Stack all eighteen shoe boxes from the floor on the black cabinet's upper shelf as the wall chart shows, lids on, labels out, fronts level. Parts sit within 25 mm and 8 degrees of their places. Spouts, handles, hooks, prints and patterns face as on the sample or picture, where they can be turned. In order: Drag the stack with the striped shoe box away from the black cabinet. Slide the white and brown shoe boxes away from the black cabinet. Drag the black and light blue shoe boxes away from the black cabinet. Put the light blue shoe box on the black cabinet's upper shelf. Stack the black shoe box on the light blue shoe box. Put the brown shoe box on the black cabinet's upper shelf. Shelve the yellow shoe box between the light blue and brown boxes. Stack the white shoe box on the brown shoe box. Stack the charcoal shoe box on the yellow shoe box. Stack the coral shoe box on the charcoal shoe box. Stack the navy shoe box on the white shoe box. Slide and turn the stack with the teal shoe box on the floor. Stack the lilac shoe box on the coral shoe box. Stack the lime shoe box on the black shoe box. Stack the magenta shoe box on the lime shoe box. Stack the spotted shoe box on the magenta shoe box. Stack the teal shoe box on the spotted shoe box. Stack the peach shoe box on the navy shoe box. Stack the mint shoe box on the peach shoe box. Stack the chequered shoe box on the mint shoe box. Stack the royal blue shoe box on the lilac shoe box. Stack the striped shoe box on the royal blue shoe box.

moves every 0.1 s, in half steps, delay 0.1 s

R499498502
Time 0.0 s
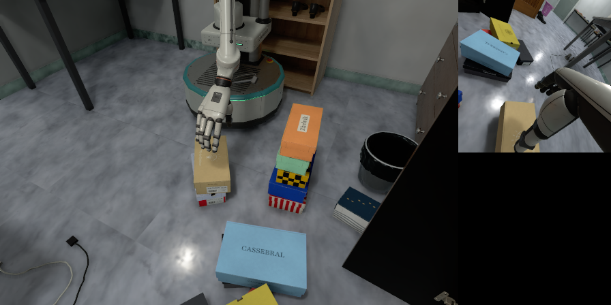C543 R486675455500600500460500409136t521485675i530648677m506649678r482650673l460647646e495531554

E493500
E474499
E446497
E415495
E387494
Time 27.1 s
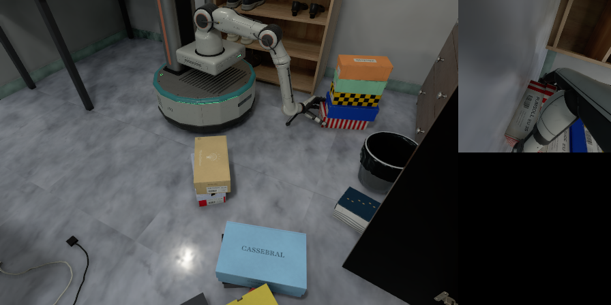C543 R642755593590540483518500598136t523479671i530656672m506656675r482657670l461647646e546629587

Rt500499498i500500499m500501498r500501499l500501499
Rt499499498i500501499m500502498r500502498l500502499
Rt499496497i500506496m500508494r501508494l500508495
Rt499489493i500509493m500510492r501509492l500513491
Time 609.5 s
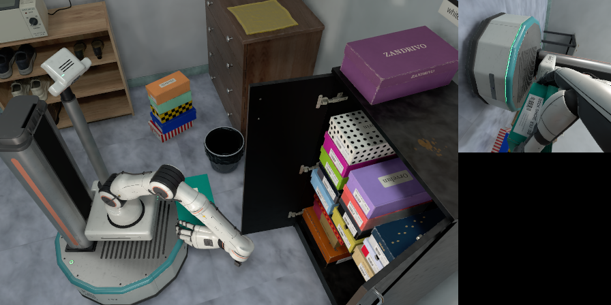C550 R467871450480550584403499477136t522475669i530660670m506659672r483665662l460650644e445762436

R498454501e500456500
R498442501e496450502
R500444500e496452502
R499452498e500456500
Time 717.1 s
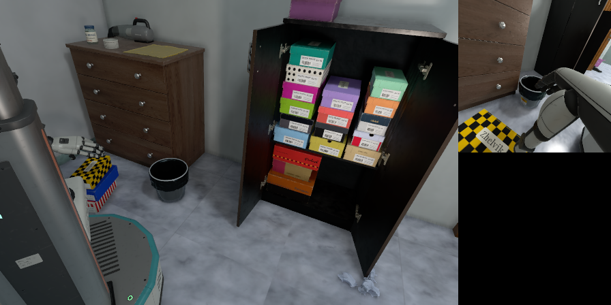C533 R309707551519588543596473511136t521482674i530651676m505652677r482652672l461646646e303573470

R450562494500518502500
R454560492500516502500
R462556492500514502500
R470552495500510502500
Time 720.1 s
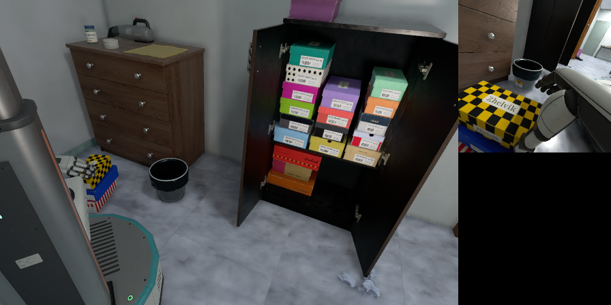C533 R295736549526588539596474495136t521482674i530651676m505652677r482652672l461646646e291610474

R500508500
R500510500
R500510500
R502510500
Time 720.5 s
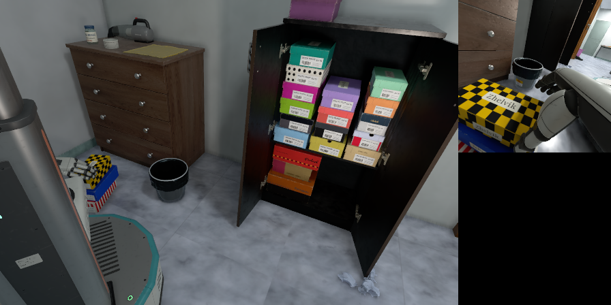C533 R295739549526588539596474495136t521482674i530651676m505652677r482652672l461646646e291612474

R502510500
R500508500
R500508500
R500510498
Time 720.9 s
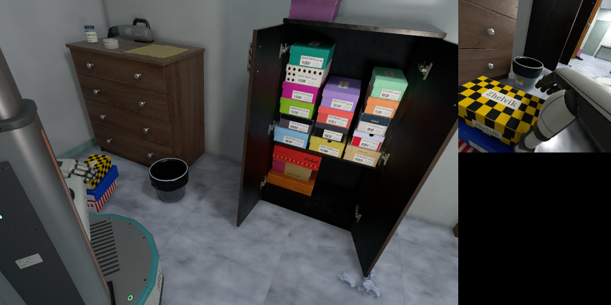C533 R295741549526588539596474495136t521482674i530651676m505652677r482652672l461646646e291615474

R502510498
R500510500
R500510502
R502510500
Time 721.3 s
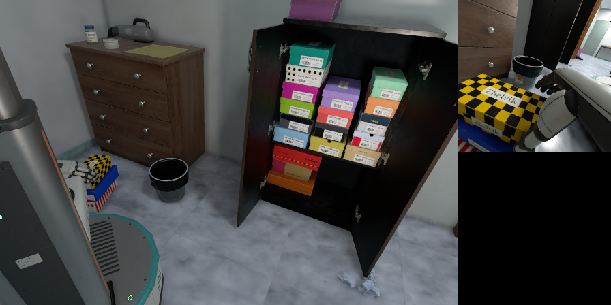C533 R295744549526588539596474495136t521482674i530651676m505652677r482652672l461646646e291617474

R502510498
R500508500
R500508500
R500510500
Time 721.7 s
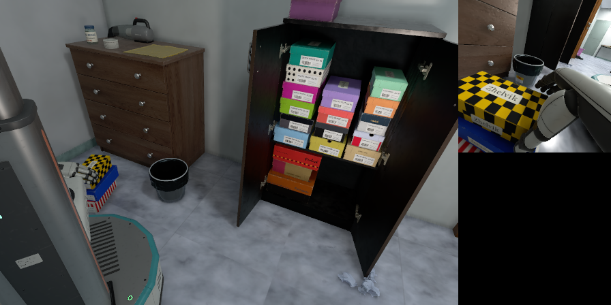C533 R295746548526588539596474495136t521482674i530651676m505652677r482652672l461646646e291620474

R502510498
R500510500
R500510500
R500510500
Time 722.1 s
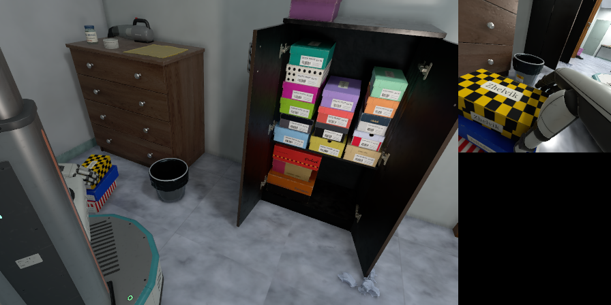C533 R295749549526588539596474494136t521482674i530651676m505652677r482652672l461646646e291622473

R502508500
R502504500
R500500500
hold
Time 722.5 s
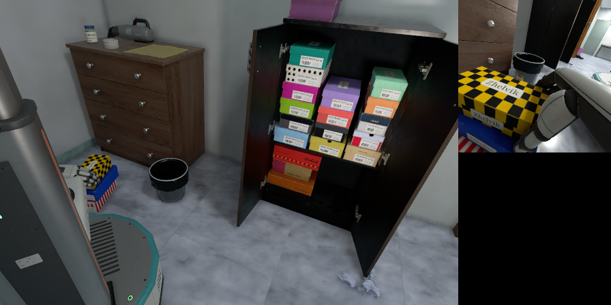C533 R295751549526588539596474495136t521482674i530651676m505652677r482652672l461646646e291625473

hold
Rt500504501i500497501m500496500r500498501l500496502
Rt500506502i500495502m500494501r500495501l500495503
Rl500495503
Rt500498499i500501499m500496500r500495500l500495502
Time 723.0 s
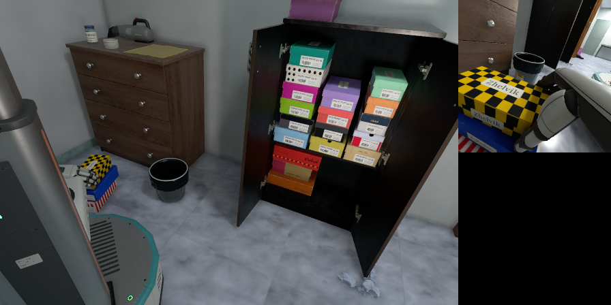C533 R295751549526588539596474495136t521486676i530650676m505647678r482648672l461640649e291625473

Rm500495500r500495500l500497502
Rm500495500r500495500
Ri500502499m500494500r500494500
Ri500503499m500495500r500494500l500495502
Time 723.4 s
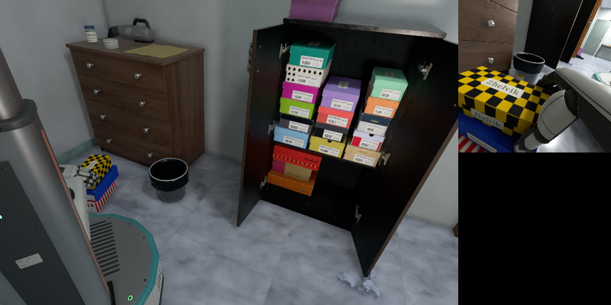C533 R295751549526588539596474495136t521484675i530650676m505641678r482642672l461636651e291625473

Rm500495500r500494500l500495502
Rm500495500r500494500l500495502
Rm500495500r500494500l500495501
Rm500495500r500494500l499495501
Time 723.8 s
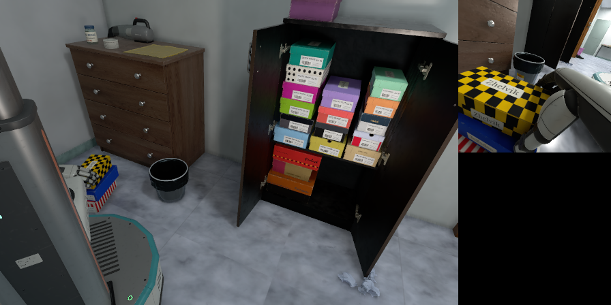C533 R295751549526588539596474495136t521483674i530653675m506634678r482634672l461629654e291625473

Rm500495500r500494500l500494500
Rt500515504i500497501m500498500r500507500l499512496
Rt500532505i499488503m500495500l500515495
Rt501545504i499481505m500490500
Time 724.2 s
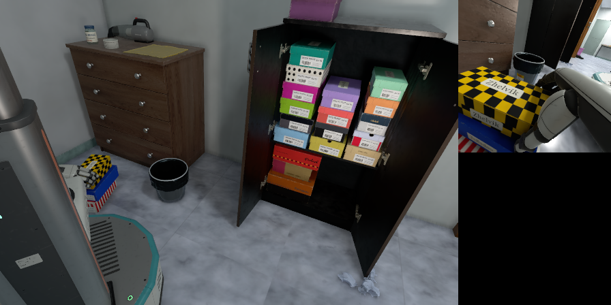C533 R295751549526588539596474495130t521490676i530651675m505633678r482634673l461632653e291625473

Rt501541502i499481505m501481499
Rt501540499i499480505m501476498r500494501
Ri499479505m501477498l500498501
Rr500494501
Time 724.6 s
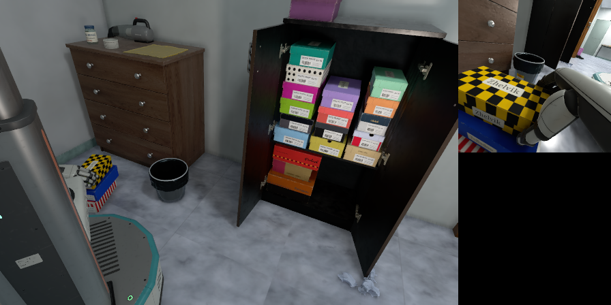C533 R295751549526588539596474495121t522498678i530647677m505634678r482635673l461638650e291625473

Rt501541500i499479505m501478498r500496500
hold
R500500500500498502500
R500496500t500541500i499478505r500500499
R500492500
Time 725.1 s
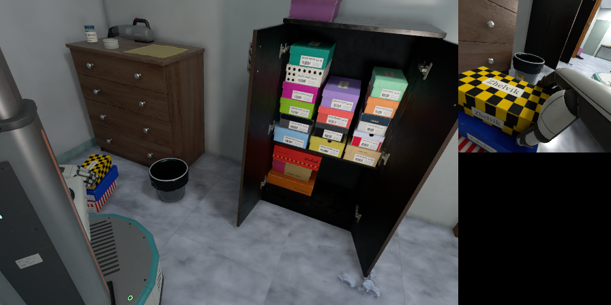C533 R295751549527588540596473495121t522497677i530647677m505633678r482633673l461636651e291625473

R500484500r500502500
R502478500
R502478500
R500482500i499479504m501480498r500495500
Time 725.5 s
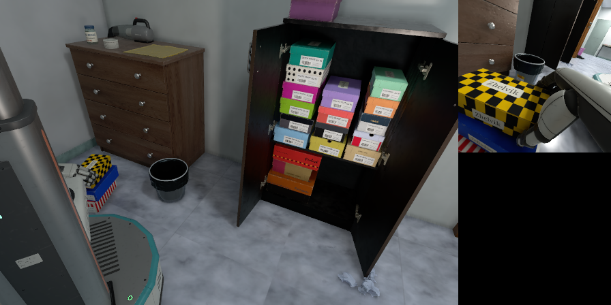C533 R295748549526588540596474495121t521496677i530646677m505633678r482635673l461636651e291621474

R500490498
Rr500499500
Ri498481504r500502500
hold
